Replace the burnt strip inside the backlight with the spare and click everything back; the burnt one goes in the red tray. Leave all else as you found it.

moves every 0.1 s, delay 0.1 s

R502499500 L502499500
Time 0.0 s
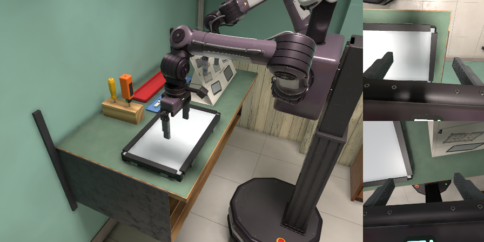C536 R535629532500600500550500587110e611544560 L497631427500600500450500414110e567557399

R502498500 L502497500
R501494501e498496499 L501493500e498494501
R501488501e497489499 L501488501e497489501
R502484501e497484499 L502484501e497484501
R502480500e498481498 L503479500e498480501
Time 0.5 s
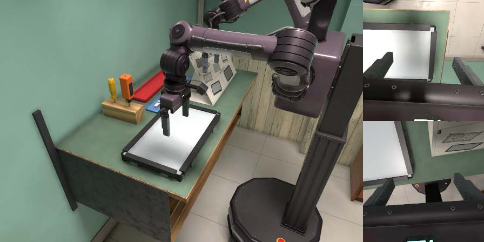C536 R535625532500600500550500587110e611541560 L497627427500600500450500414110e567555399

R502475500e499479497 L502474500e499477503
R502474500e499479497 L501474500e498477503
R502476500e499480498 L502476500e498478502
R502478501e498481498 L502478501e498479502
R501480501e497482499 L502480501e497481501
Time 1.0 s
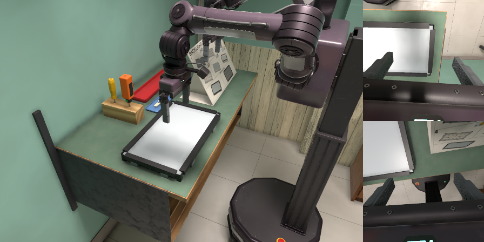C536 R535612532500600500550500587110e612529559 L497614427500600500450500413110e567542400

R501480500e497481499 L502480501e497481501
R502480500e498480498 L501479500e498480501
R502479500e498480498 L502478500e498479502
R502478501e498481499 L502478500e498479502
R502479501e498481499 L502478501e498480502
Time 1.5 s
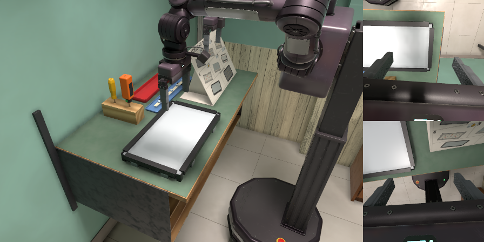C536 R535601532500600500550500587110e612518559 L497602427500600500450500414110e567531400

R502481500e497482499 L502481501e497481501
R502480500e497481498 L502480500e497481501
R502480500e498481498 L502480500e497480501
R502480501e498481499 L502480500e498480501
R502480501e497481499 L502479500e497480501
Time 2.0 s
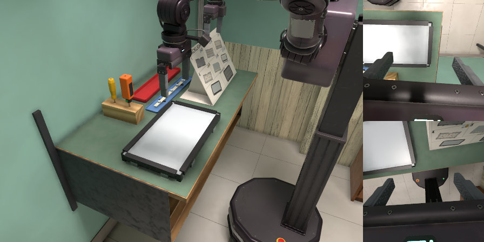C536 R535590532500600500550500587110e612506559 L497592427500600500450500414110e567520400

R502479501e497481498 L502478501e497479502
R502480500e497482498 L502480501e497480501
R502484500e496483500 L502484500e497483500
R502490500e495488500 L502490500e496488499
Re497495499 Le497494500
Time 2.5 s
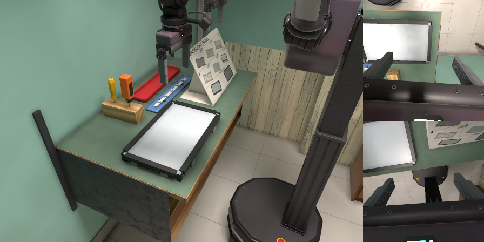C536 R535580532500600500550500587110e611495560 L497582427500600500450500414110e567509399

L501498501
hold
hold
R502498501
hold
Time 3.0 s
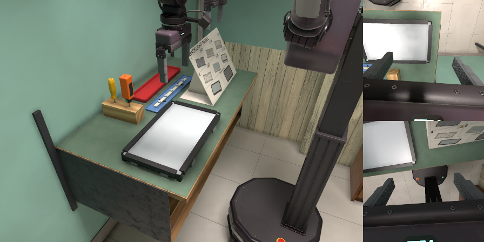C536 R535580532500600500550500587110e611494560 L497581427500600500450500414110e567508399

B500502500
L502499500 B501507499
B501513498
B502519498
B502524498
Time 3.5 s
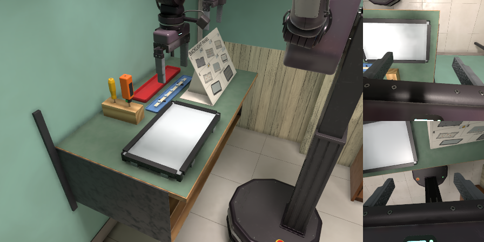C536 R533579530500600500550500586110e609494557 L495581425500600500449500414110e565508397

B502529498
B503533497
B504537496
B504541495
B504544495
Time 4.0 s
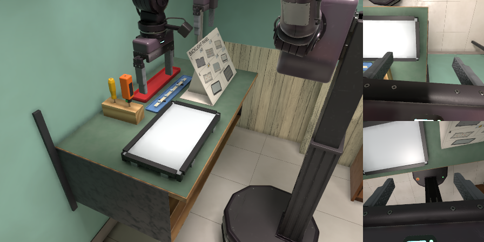C536 R523579516500600500551500586110e600494544 L484581411500600500448500414110e554508384

B504547495
B504550495
B505552495
B505553495
B505554495
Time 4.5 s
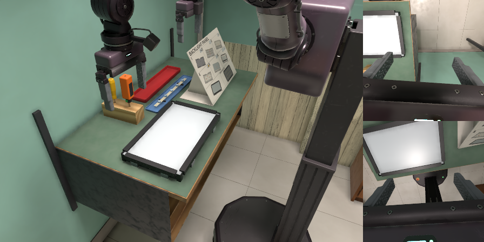C536 R508579495500600500553500585110e586494523 L466581391500600500447500415110e537508364

B505554494
B505554494
B505553495
B504551495
B504549495
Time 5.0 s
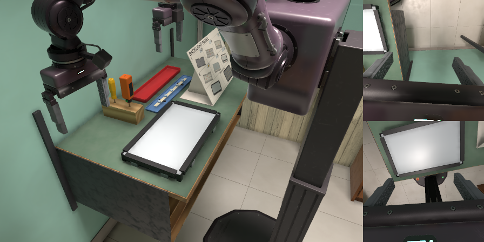C536 R492580476500600500555500584110e569494499 L448581373500600500445500416110e516508342

B504546495
B504543496
B504540496
B504536496
B503531496
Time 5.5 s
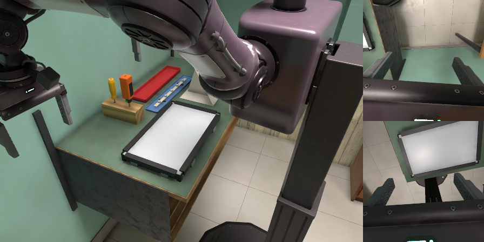C536 R476579456500600500556500583110e555494480 L430581354500600500444500417110e499508323

B502526497
B502522498
B502517499
B501511499
B500505499
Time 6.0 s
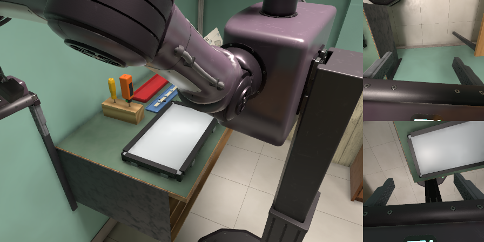C536 R468579448500600500557500582110e546494470 L422581346500600500443500418110e489508313

hold
hold
hold
hold
hold
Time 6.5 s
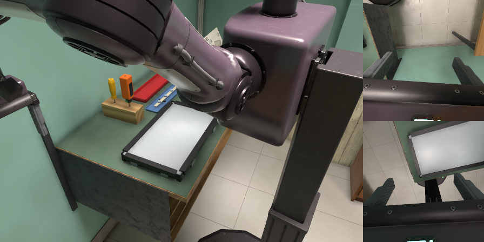C536 R468579448500600500557500582110e546494469 L421581346500600500443500418110e488508312

hold
R502500501500501500500
R502500502500503501500
R501501502499505501500
R500502502499508501500
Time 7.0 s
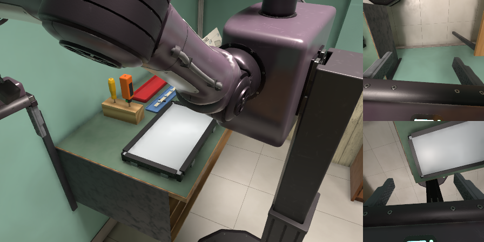C536 R467580447500600500560500580110e546494469 L421581345500600500443500418110e488508312

R498502502499511501500
R497503501499513501500
R496505502498516501500
R496506503498519501500e493506505
R495507504498521501500e493506505
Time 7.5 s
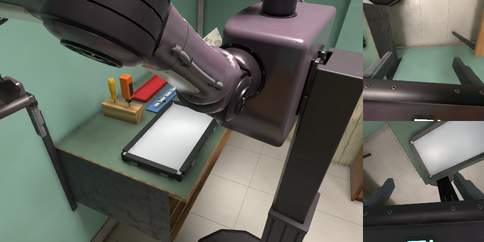C536 R465582448498600497578503563110e543496472 L421581345500600500443500418110e488508312

R495507504498523501500e492509508
R495508505497525501500e492511510
R494509506497528501500e492511510
R493510506496530501500e491512511
R493512507496532501500e491513512
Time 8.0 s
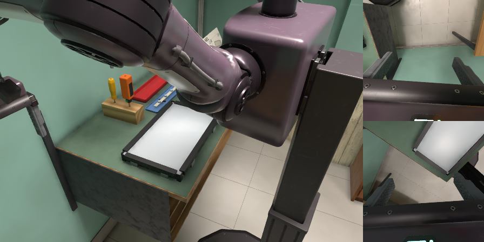C536 R461587451495600494598506518110e540501477 L421581345500600500443500418110e488508312

R494513508496534500500e491514512
R494513509496535499500e490516512
R494514510496536499500e491517512
R494515511495538499500e492517512
R495516512495540499500e492518513
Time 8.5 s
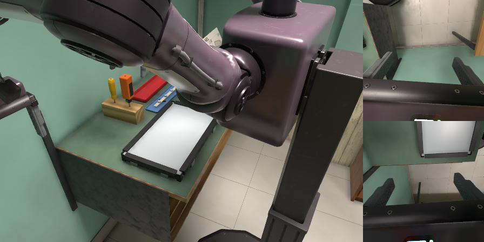C536 R456595456491599491588504452110e536508485 L421581345500600500443500418110e488508312

R497518513495540498500e492519513
R498519513495540497500e492520512
R498520514495541497500e493520511
R499520515496542497500
R501521515496542497500
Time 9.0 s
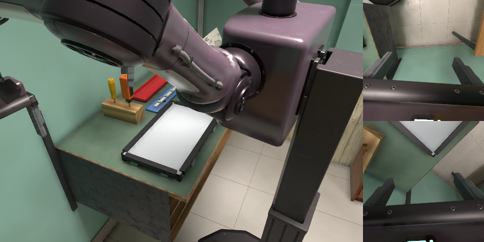C536 R453606463489599490527493404110e533519493 L421581345500600500443500418110e488508312

R502522515496541496500
R503522516496541496500
R504522516497541496500
R506523516497539496500e497519507
R507522515497538496500e499517507
